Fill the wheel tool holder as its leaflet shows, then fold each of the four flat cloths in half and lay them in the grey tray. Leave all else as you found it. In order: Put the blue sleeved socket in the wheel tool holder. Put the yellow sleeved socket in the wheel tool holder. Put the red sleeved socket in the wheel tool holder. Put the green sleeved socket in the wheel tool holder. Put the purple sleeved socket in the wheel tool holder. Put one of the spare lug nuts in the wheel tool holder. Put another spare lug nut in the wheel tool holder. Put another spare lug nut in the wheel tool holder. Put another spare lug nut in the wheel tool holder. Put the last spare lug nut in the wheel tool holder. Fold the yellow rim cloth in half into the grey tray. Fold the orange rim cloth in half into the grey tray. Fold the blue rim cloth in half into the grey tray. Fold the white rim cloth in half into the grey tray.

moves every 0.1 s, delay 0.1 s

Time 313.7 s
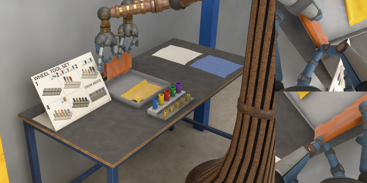C528 R486744843500600500411500545000t500496681i616500677m500514682r384500677e588654862 L456744805500600500596500471000t500510677i616500677m500492677r384500677e559654805

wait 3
R503501502 L502501499
R503503502 L502503499500499500500e494498498
R503504502 L502505499
R503506502 L502506499500498500500
R503508502501499500500 L502509499500497500500
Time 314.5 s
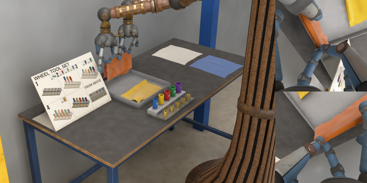C528 R486745843500600500411500545000t500496681i616500677m500514682r384500677e588655862 L456745805500600501596500472000t500510677i616500677m500492677r384500677e559654804

R504509502 L502510499500497501500
R504509501 L502510498499497501500
R504510501 L503510498499497500500
R504509502 L503509498500497500500
R505509502 L503509498
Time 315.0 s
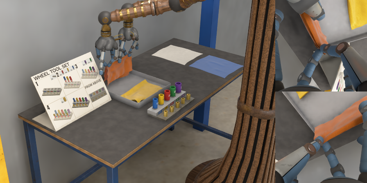C528 R487750843500600500410500544000t500496681i616500677m500514682r384500677e588657860 L456751805500600500598500478000t500510677i616500677m500492677r384500677e559656803

R505508501 L503509498500498501500
R505508500 L504509497
R507508499 L507508495500501500500
R510508496 L509507493500502500500
R512508495 L510507492500502500500e502504499
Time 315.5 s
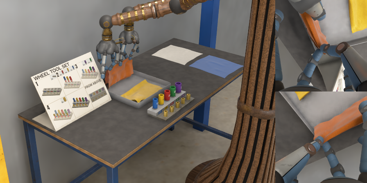C528 R488755843500600500410500544000t500496681i616500677m500514682r384500677e589659859 L458756804500600500598500480000t500510677i616500677m500492677r384500677e560659802

R513507494 L510507491500502500500e502504499
R513507494 L511507491500503500500e503506498
R512508494 L511507491499503500500
R512509493e504504501 L511508491499503500500
R513509493e504504501 L511508490500504500500
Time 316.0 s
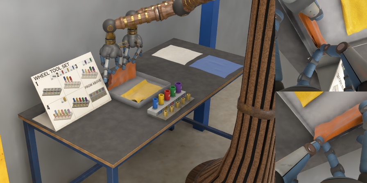C528 R493760839500600500410500544000t500496681i616500677m500514682r384500677e593664860 L463760800500600500597500475000t500510677i616500677m500492677r384500677e565662802

R513508493 L511508490500505500500
R513509493 L511508491500505500500
R513510493 L511509490499504500500
R512510494 L511508491500504501500
R512510494 L510509492500504501500
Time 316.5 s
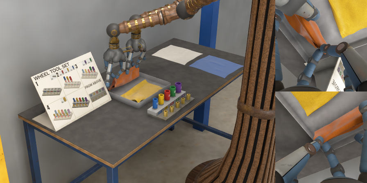C528 R499765834500600500410500544000t500496681i616500677m500514682r384500677e596667862 L468765796500600500595500467000t500510677i616500677m500492677r384500677e570667801

R512510494 L509510491499504500500
R511511494 L509511492500503500500
R510512495 L509511492500503500500e501505497
R510512495 L509511492500503500500
R511511495 L508511492500503500500
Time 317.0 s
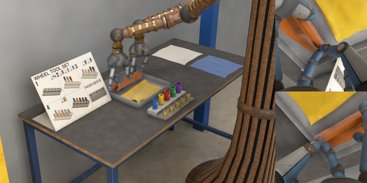C528 R504771830500600500410500544000t500496681i616500677m500514682r384500677e600672861 L473771792500600500592500461000t500510677i616500677m500492677r384500677e574671799

R511511495 L508512493499503500500
R510512496e502504498 L508512493499503500500
R509512496e501503497 L507511494500502500500
R508510497 L506511494
R508510497 L506511494500501500500
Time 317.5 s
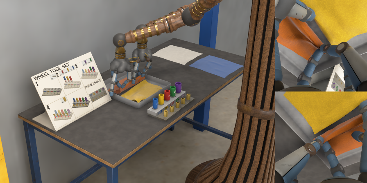C528 R508778827500600500410500544000t500496681i616500677m500514682r384500677e602675860 L477778789500600500590500457000t500510677i616500677m500492677r384500677e576675797

R508511497 L506511495
R507509498 L505509496
R506507499 L504507496
R505505499 L503505496500501501500
R504504499 L502504497
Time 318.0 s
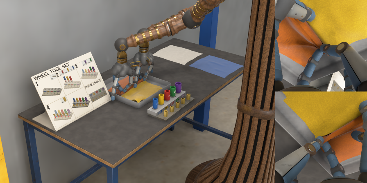C528 R510783825500600500410500544000t500496681i616500677m500514682r384500677e603677858 L479783787500600500590500456000t500510677i616500677m500492677r384500677e578677795

hold
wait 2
Rt500527483i502500499m500461471r497500499 Lt500482487i502500499m500526480r497500499
Rt500509493i514500492m500481485r486500493 Lt500496494i514500493m500509491r486500492
Rt500485497i522500487m500506495r479500487 Lt500512500i522500487m500488500r478500487
Rt500479497i518500489m500514497r478500485 Lt500517502i520500488m500480503r481500488
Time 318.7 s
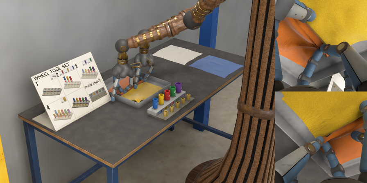C528 R511784825500600500410500544000t500496681i620500675m500514682r380500675e604678858 L480784787500600500589501455000t500511677i620500675m500492676r380500675e578678794

Rt500475498i516500489m499517499r484500489 Lt500518504i516500489m500477505r484500488
Rt500486500i511500491m499512502r491500493 L502499500500500499500t500509502i510500491m500487503r490500491
Rt500496501m500504501r495500496 Lt500502500m500496501r493500494
Rm500500501 Lt500499500i505500496
Rr498500498 Li503500497
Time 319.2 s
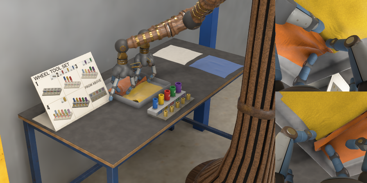C528 R511784825500600500410500544038t500471678i645500659m500528678r356500659e604678858 L480784787500600500589500455037t500529679i641500662m500472679r355500658e578678794

hold
Li505500496
Li505500496
hold
hold
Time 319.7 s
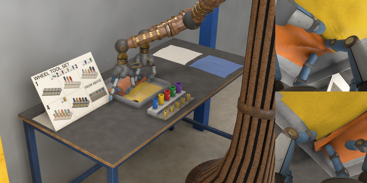C528 R511784825500600500410500544036t500472679i646500658m500528679r354500657e604678858 L480784787500600500589500455036t500528679i644500659m500472679r354500657e578678794

hold
hold
R502497500 L501498499
R502494499 L501494499
R502489499 L502489499
R503485498 L504485498e501493506
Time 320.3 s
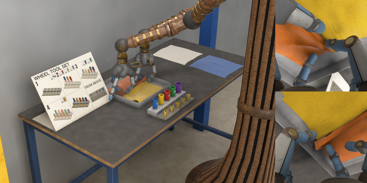C528 R511782825500600500410500544036t500472679i646500658m500528679r354500657e604678859 L480783786500600500589500455036t500528679i646500658m500472679r354500657e578678795

R505481497 L505481497
R507478495e502493510 L507477495
R508475494e502492511 L508475493
R508475493e502494509 L509475493
R509476493e503495508 L508475493
